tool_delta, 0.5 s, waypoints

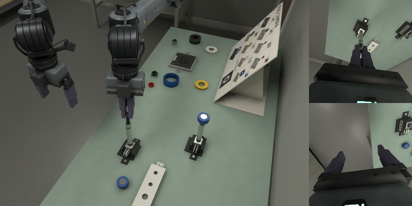R -285 516 524, 0 100 0, 92 0 -38, 94. L -75 520 467, -2 98 -20, 100 0 -9, 9. Base. Camera 1563, 0 72 70, 100 0 0

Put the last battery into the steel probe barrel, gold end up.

R499500500 L492500508500520500491 B500500500
